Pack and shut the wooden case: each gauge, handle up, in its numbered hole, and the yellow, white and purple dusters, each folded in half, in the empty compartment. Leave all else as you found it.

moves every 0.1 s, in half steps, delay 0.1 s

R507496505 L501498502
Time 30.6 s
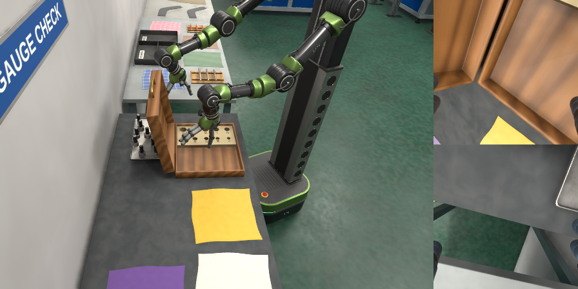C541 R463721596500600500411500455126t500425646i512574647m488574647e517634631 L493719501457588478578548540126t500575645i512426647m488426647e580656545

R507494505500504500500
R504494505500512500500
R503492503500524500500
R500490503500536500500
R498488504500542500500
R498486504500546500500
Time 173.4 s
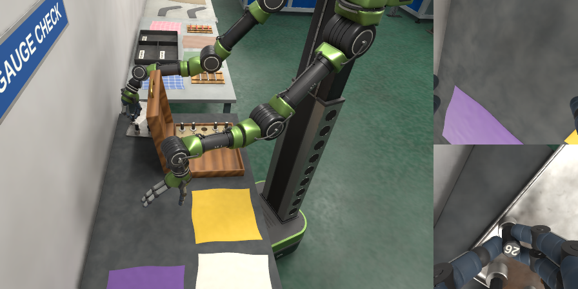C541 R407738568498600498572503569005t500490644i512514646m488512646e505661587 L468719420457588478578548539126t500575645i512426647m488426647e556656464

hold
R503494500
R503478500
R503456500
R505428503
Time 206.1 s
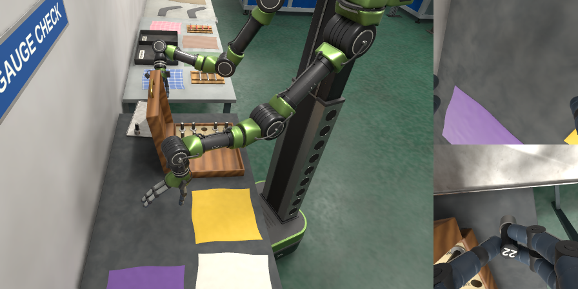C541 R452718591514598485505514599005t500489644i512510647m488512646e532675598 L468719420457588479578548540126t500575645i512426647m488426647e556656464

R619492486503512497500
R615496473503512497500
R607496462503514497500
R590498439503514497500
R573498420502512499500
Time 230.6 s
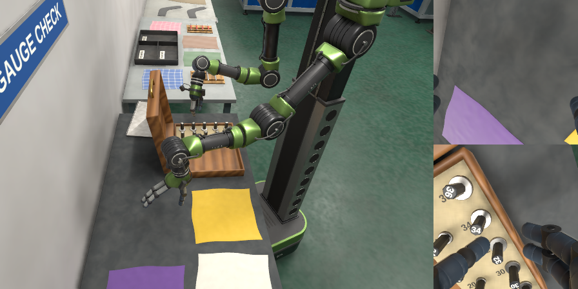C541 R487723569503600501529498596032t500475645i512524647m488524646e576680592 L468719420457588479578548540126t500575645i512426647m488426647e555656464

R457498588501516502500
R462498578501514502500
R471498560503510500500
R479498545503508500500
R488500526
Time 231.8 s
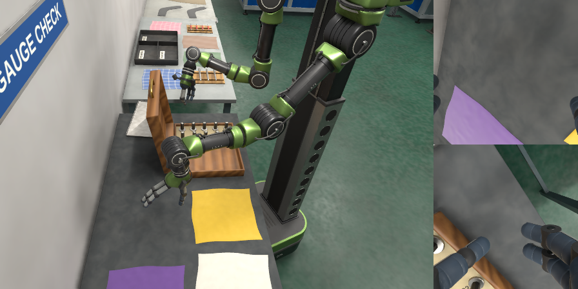C541 R476722590503600502541497591032t500475645i512524647m488524646e566681591 L468719420457588479578548540126t500575645i512426647m488426647e555656464

R471504525498514501500t500487500i500513500m500513500
R448508543498524501500t500479500i500521500m500520500
R433512557498532501500t500476500i500524500m500524500
R421512564501538502500
R416512568501540502500
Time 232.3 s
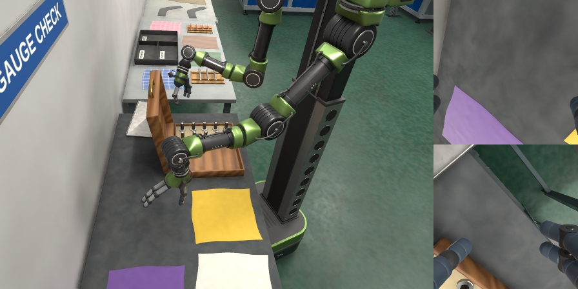C541 R465724598503600500556498583081t500450646i512548647m488548647e556681593 L468719420457588479578548540126t500575645i512426647m488426647e555656464

R416512568501540502500
R418512570503540503500
R418514570503540503500
R418514567501538504500
R418518564500538503500
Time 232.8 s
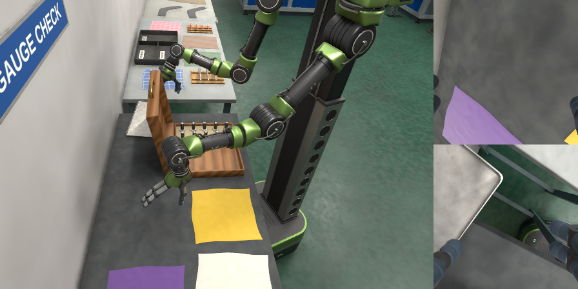C541 R446728613502600500578498562088t500447645i512552647m488552646e541678598 L468719420457588479578548539126t500575645i512426647m488426647e556656464

R418524561500538503500
R417530557503540503500
R417536554503538503500
R422536547503536503500
R432532541503532503500
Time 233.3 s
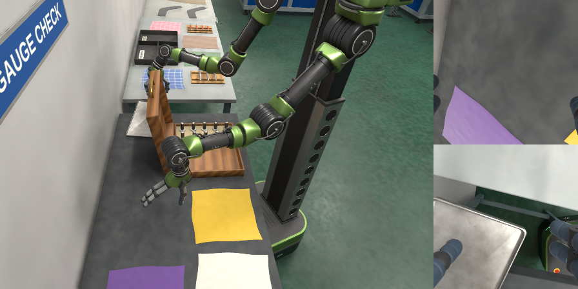C541 R428735625502600500592499538088t500447645i512552647m488552646e525672604 L468719420457588478578548539126t500575645i512426647m488426647e556656464

R448524532503526503500
R463516525501518502500
R479508513500510503500
hold
hold
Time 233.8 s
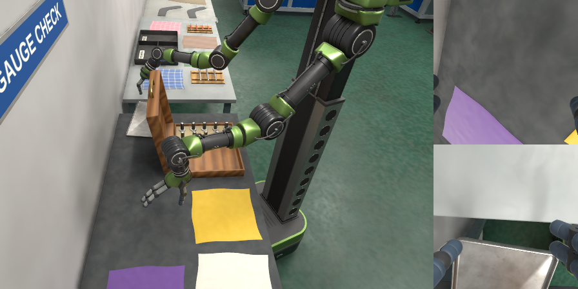C541 R419739630501600500597499526088t500447645i512552647m488552646e517667607 L468719420457588478578548539126t500575645i512426647m488426647e556656464

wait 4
R504498499
hold
hold
hold
R503502497
R503510497
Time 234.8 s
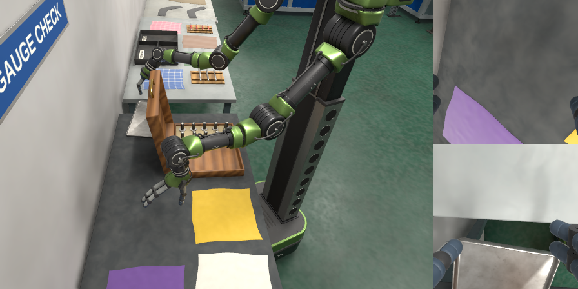C541 R420739630500600500597500526088t500447645i512552647m488552646e517668607 L468719420457588478578548539126t500575645i512426647m488426647e556656464

R502522499
R503530500
R503532500
R503528500
R503522500
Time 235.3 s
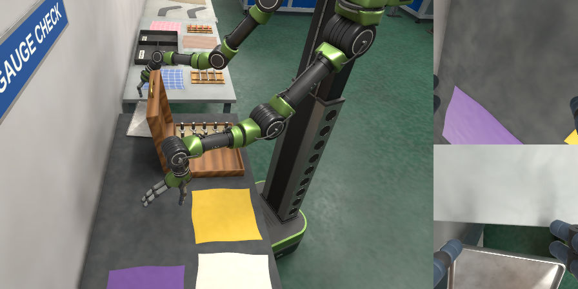C541 R420744630500600500597500526088t500447645i512552647m488552646e516667607 L468719420457588478578548539126t500575645i512426647m488426647e556656464

R503516500
hold
hold
hold
hold
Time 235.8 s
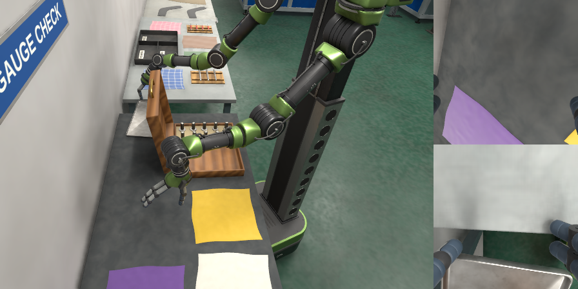C541 R420747630500600500597500526088t500447645i512552647m488552646e515666608 L468719420457588478578548539126t500575645i512426647m488426647e556656464

R503498495
R504498489
R505498482
R506496476
R506496473
R506498471
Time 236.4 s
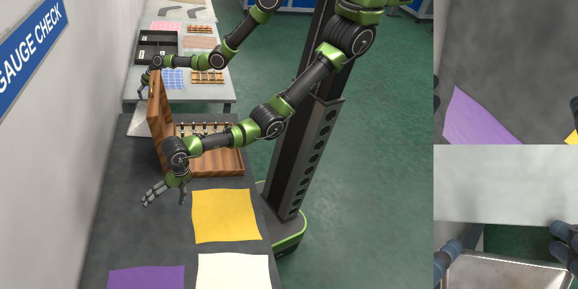C541 R420747627500600500597500525088t500447645i512552647m488552646e517667606 L468719420457588478579548539126t500575645i512426647m488426647e556656464

R506498471
R508500469
R508498469
R506500471
R507498472
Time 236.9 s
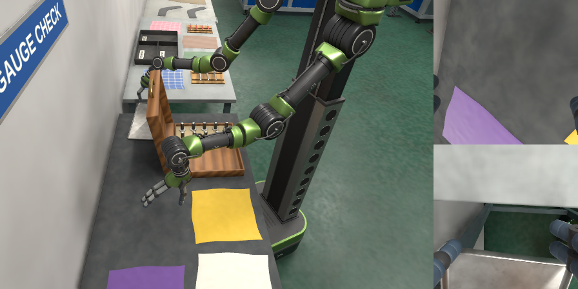C541 R421747621500600500597500525088t500447645i512552647m488552646e519669603 L468719420457588478578548539126t500575645i512426647m488426647e556656464

R507498472
R507500472
R506500471
R506498471t500500501
R506498471
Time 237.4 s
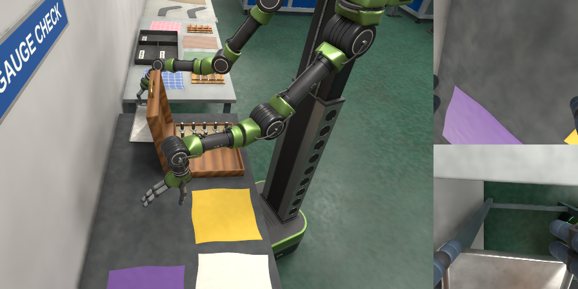C541 R421747616500600500597500525088t500446645i512552647m488552646e521670601 L468719420457588478578548539126t500575645i512426647m488426647e556656464

R507498472t500501501
R507500472t500501500
R507500472
R506500471
R506500471
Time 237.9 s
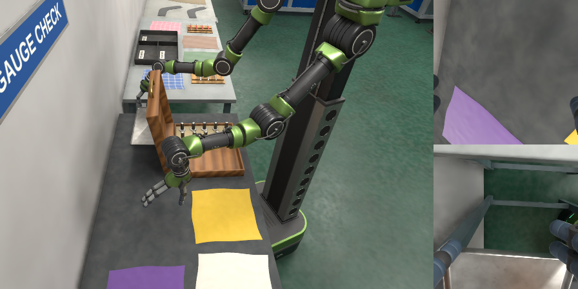C541 R422747611500600500597500525088t500447646i512552647m488552646e522671599 L468719420457588478578548539126t500575645i512426647m488426647e556656464

R506500471
R507500472
R507500472
R507500472
R506500471
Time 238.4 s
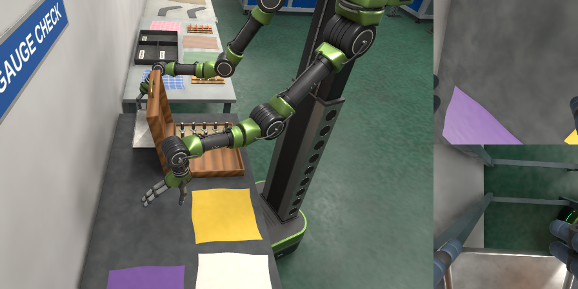C541 R423747606500600500597500525088t500447646i512552647m488552646e523672597 L468719420457588478578548539126t500575645i512426647m488426647e556656464

R506500471
R506498471
R506498471t500500499
R507500472
R507500472
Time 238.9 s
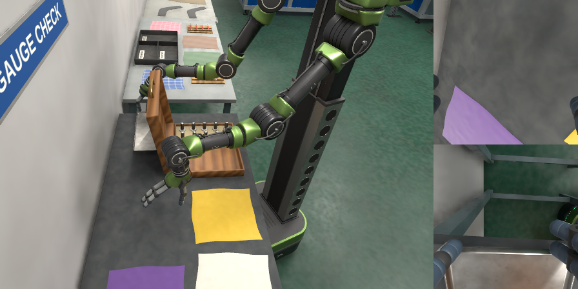C541 R423747600500600500597500525088t500447645i512552647m488552646e525673595 L468719420457588478578548539126t500575645i512426647m488426647e556656464

R507498472
R506498471
R506498473t500500501
R505498472
R505498472
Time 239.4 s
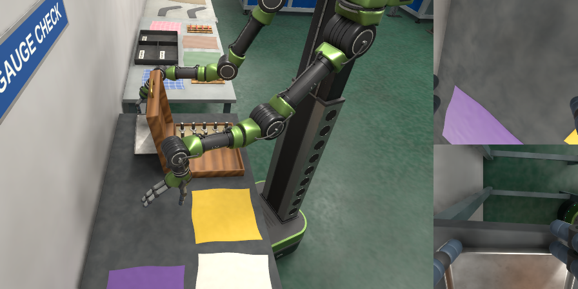C541 R424747594500600500597500525088t500447645i512552647m488552646e526673593 L468719420457588478578548539126t500575645i512426647m488426647e556656464

R505500472
R506500473
R506500473
R506498476
R504498480
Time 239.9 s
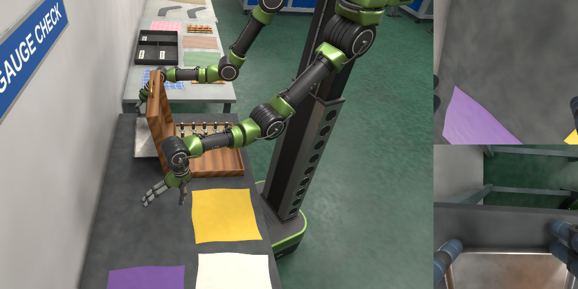C541 R425747589500600500597500526088t500447646i512552647m488552646e527674592 L468719420457588478578548539126t500575645i512426647m488426647e556656464

R504500486m500500501
hold
hold
hold
R502496506
R502490514
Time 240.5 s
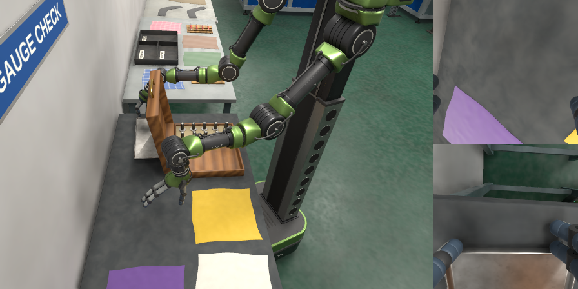C541 R425747587500600500597500526088t500447646i512552647m488552647e527674591 L468719420457588478578548539126t500575645i512426647m488426647e556656464

R505474517
R508456515
R511450509m500500499
R511452506
R508460506
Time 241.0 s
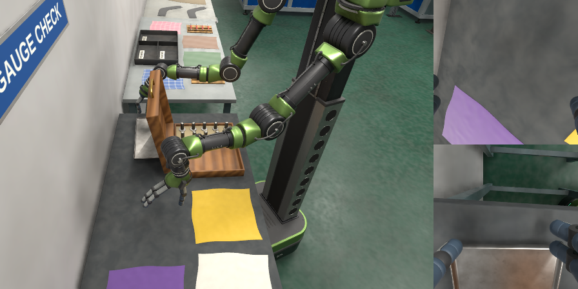C541 R426740590500600500597500526088t500447646i512552647m488552647e530675592 L468719420457588478578548540126t500575645i512426647m488426647e556656464

R505470503
hold
R503492500
hold
hold
hold
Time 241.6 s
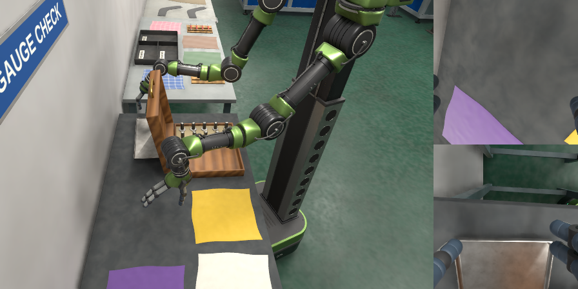C541 R427736591500600500597500526088t500447646i512552647m488552646e530675592 L468719420457588478578548539126t500575645i512426647m488426647e556656464

hold
R515486502500498500500t500503500i500497500m500495500 L510498505504494502500t500496500i500504500m500504500
R528472505500494500500t500511500i500489500m500487500 L516496510508488503500t500488500i500512500m500512500
R546452510500488500500t500511500i500489500 L526494514512478505500t500488500i500512500m500512500
R562438512500484500500t500511500i500489500m500488500 L534492518515470505500t500489500i500511500m500511500
R573432513500482500500t500511500i500488500m500488500 L538492522518466508500t500489500i500511500m500511500
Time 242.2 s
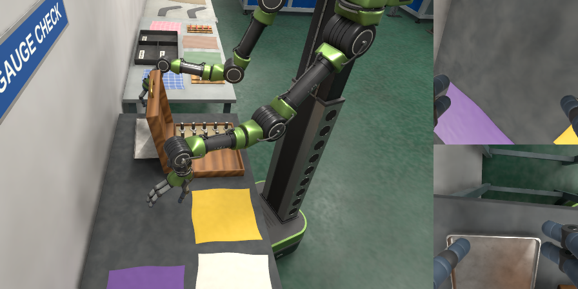C541 R433730592500600500595500531066t500458646i512541647m488540646e536677593 L471718422458588479572547551107t500563646i512439647m488439647e559659465

R578434514500482500500t500508500i500493500m500494500 L541494523519464510500t500489500i500511500m500511500
R582442508500478500500t500506499i500496499m500496500 L540494521519464510500t500489500i500511500m500511500
R586452504500474497500t500503500i500497500m500497500 L538494522521464508500t500489500i500511500m500511500
R592462502500468497500t500505499i500496499 L538492522521466508500t500489500i500511500m500511500
R597468498500466497500t500512498i500490499m500491499 L537492524521466508500t500489500i500511500m500511500
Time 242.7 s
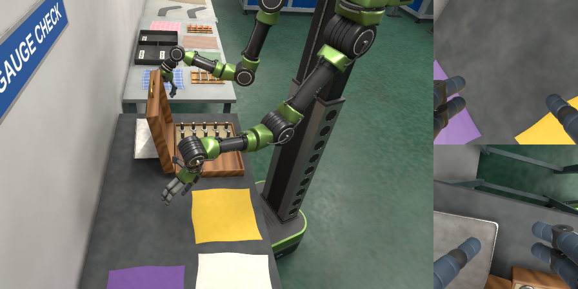C541 R450718594500600500588500547048t500467645i512533646m488532646e550680592 L479717427457588480553542574074t500546646i512455647m488455647e569666467

R598472494500464500500t500502500i500498500m500498500 L538492522519464507500t500489500i500512500m500512500
R597472489500466500500t500507499i500494500m500493499 L540492524518464508500t500489500i500512500m500512500
R591476479499464498500t500496501i500502501m500502501 L540494524519464510500t500496499i500503499m500503499
R580478467499466498500 L540494524519464510500t500488497i500509498m500509498
R564482446499464498500t500495501 L540494524521464508500t500497499i500502499m500502499
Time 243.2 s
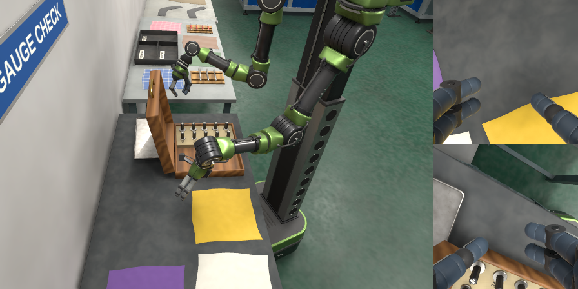C541 R470712590500600500573500568040t500471645i512529647m488528647e565681591 L487715432457588481528533590048t500533645i512468646m488468646e579672472

R551484431499466498500m500502500 L541492528519466507500t500490498i500508499m500508499
R542486418499464498500 L547492541518470503500t500502501i500499501m500499501
R538488413499464498500 L556492555517476498500i500499501m500499501
R537488412500464500500 L566490572516480494500
R537486412500466500500 L573488583516484491500t500502501
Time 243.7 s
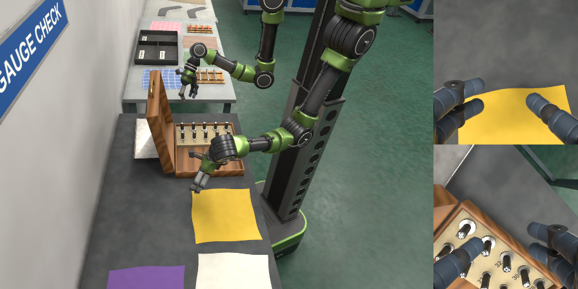C541 R479709574500600501552500585044t500469645i512530647m488530647e571680591 L498714441460590484507521598043t500530645i512470646m488470646e591677478

R537486409499466498500 L576488590515484490500
R534488409499466498500 L579488590515486490500
R530490407499468498500 L581488592516486488500
R526492405499470498500 L579488590516486488500
R522494404497472500500 L578488591516486488500
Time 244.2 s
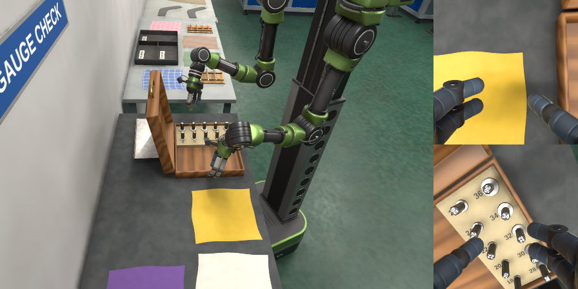C541 R486707554500600501530499595044t500469645i512530647m488530647e569681593 L514711461468594490497509600044t500531646i512470647m488470647e606680489

R518496402497474500500 L576488593516486488500
R516498400497474500500 L573490595514488485500
R514500400499474498500 L570490598512490484500
R512500399497474500500 L561490603508494482500
R512500399497476500500 L554490607506498479500
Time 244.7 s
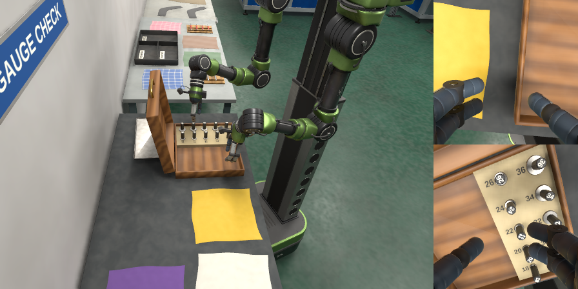C541 R489707532500600501511499599044t500469645i512530647m488530647e561681590 L529709482479598497488501599044t500531646i512470647m488470647e620680495

R514498397497476500500 L551490610504500478500
R514498400500476500500 L548492609504500478500
R513498409500478500500 L546492601504500480500
R511498419498480501500 L539492590504500480500
R510498435497484500500 L531494571504500486500
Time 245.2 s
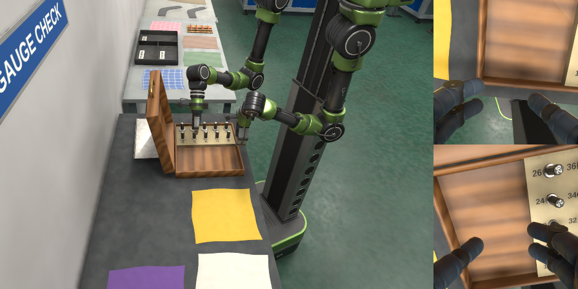C541 R492707511500600501494499600044t500469645i512530647m488530647e552680582 L539708504495600499488501599044t500531646i512470647m488470647e626680493

R507498454497488500500 L523496554504500489500
R506498473 L515498532
hold
hold
hold
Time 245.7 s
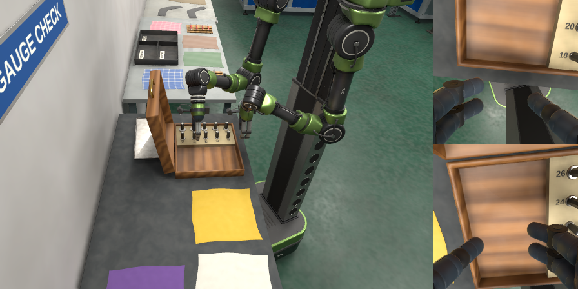C541 R493707505500600500488500599044t500469645i512530647m488530647e550679579 L543707511500600500488500599044t500531646i512470647m488470647e626680492

hold
hold
R501500502
R498500504
hold
R501500504
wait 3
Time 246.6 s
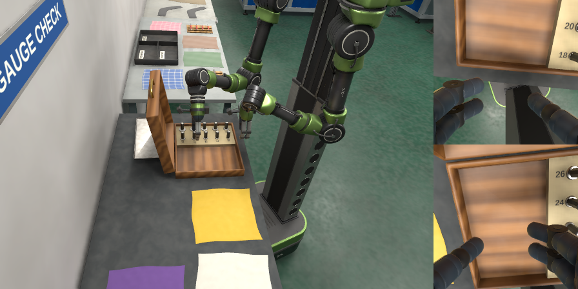C541 R493707505500600500489500599044t500469645i512530647m488530647e550679579 L542707511500600500488500599044t500531646i512470647m488470647e626680492

hold
B502506500
B506516500
B510527500
B513538501
B516547501
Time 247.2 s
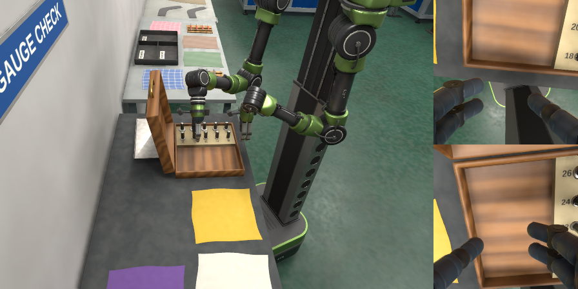C541 R493707498500600499489501599044t500469645i512530647m488530647e551679568 L543707504500600500488500599044t500531646i512470647m488470647e628680481

B519554501
L503500497500500500500 B521558501
B522561501
B522562500
B522560500
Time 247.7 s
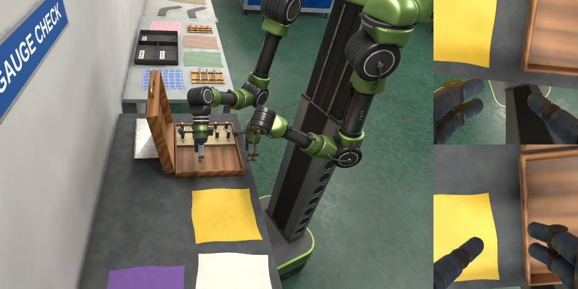C541 R498707464500600500488500599044t500469645i512530647m488530647e556679534 L548707470500600500488500599044t500531646i512470647m488470647e632680448

B520556501
B518550501
B515542501
B512533501
B508522500
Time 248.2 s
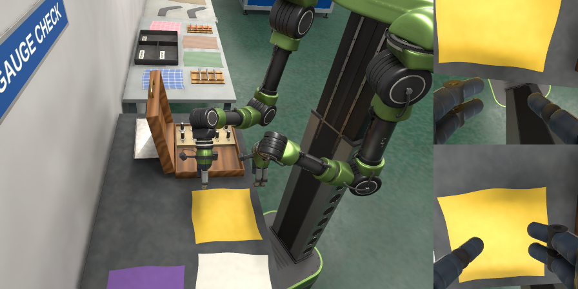C541 R502707434500600501488499599044t500469645i512530647m488530647e559679508 L552707440500600500488500599044t500531646i512470647m488470647e636680421

B504511500
L499498508
hold
hold
hold
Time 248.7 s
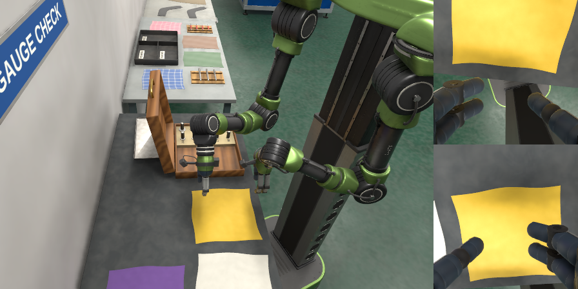C541 R502707432500600500488500599044t500469645i512530647m488530647e559679505 L552707438500600500488500599044t500531646i512470647m488470647e636680419

hold
R502516496 L499516496
R500536500 L496536498
R498562504503500500500 L494562500
R495580504 L492580499497500500500
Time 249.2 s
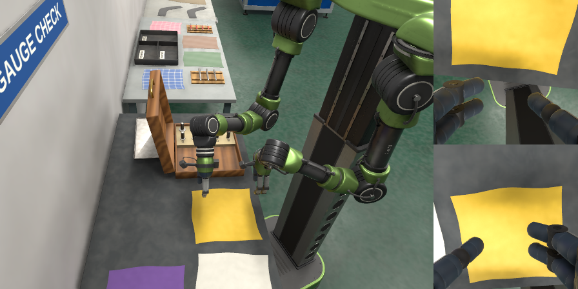C541 R502711431500600500488500599044t500469645i512530647m488530647e560679506 L551711437500600500488500599044t500531646i512470647m488470647e637680419

R496592501 L489592499
R497598500501502502500 L487598498
R497600500 L489598496498502501500
R498598501 L495598497
R500590503 L497590500
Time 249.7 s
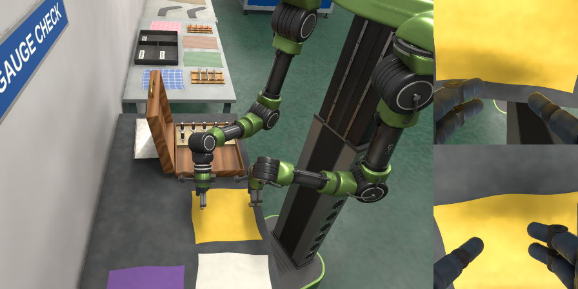C541 R501731431500600502488498599044t500469645i512530647m488530647e561680507 L549731436500600499488501599044t500531646i512470647m488470647e637680419

R500578503 L500580500
R501562502 L501562502
R501546502 L501546502
R503526500500500500500 L501526502
hold
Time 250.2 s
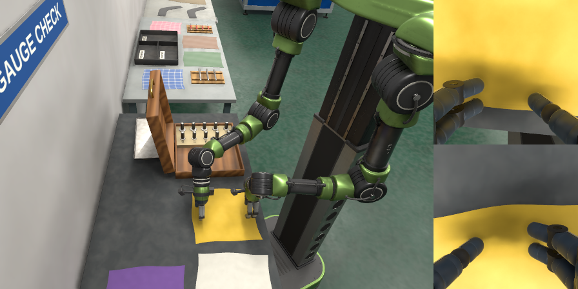C541 R501746431500600502489498599044t500469645i512530647m488530647e561680506 L548746436500600498488502599044t500531646i512470647m488470647e636680419

hold
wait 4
L503498503
hold
hold
hold
